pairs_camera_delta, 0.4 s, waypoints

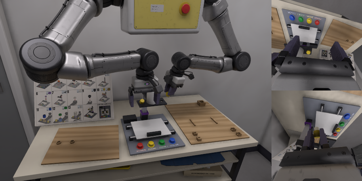R 180 4 883, -21 84 50, 47 53 -70, 20. L 34 43 676, -1 91 42, -97 8 -21, 94. Base. Camera 584, 1 -91 -41

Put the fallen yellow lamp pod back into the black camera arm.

R: position x=-22 y=-6 z=-38 rotation rx=-10.8 ry=+3.3 rz=+12.4 grip=-5 | L: position x=+0 y=+0 z=+0 rotation rx=-0.2 ry=+0.0 rz=-0.6 | base forward=+0 left=+0 turn_left=+0.0
